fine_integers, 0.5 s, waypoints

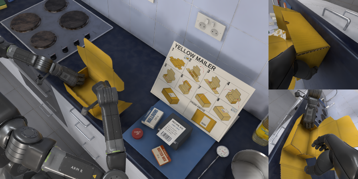R 392 -200 152, 28 2 -96, 26 96 9, 63, tips 15 8 124, 21 85 126, 4 85 125, -13 86 122, -27 88 109. L 449 61 24, 70 11 -71, 3 98 18, 5, tips 15 -39 123, 21 -59 125, 4 -59 125, -13 -57 122, -27 -58 109. Base. Camera -33 -741 1108, 46 39 -80, 66 -75 1
39221,-19965,15183,3905,28370,846,6252,1478,779,12441,2100,8525,12568,410,8536,12529,-1255,8605,12175,-2740,8843,10924,44885,6097,2391,1180,23661,2037,535,1530,-3874,12285,2072,-5946,12484,383,-5872,12450,-1251,-5657,12161,-2725,-5796,10895,0,0,0

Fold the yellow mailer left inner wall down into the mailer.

40435,-31862,15322,4488,28930,5174,6240,1484,785,12443,2097,8541,12568,415,8517,12494,-1253,8620,12176,-2690,8762,10907,44272,6595,1774,667,23506,2355,0,1662,-5199,11779,2039,-5140,12193,400,-5568,12327,-1161,-5378,12043,-2733,-5789,10896,64,-18,2
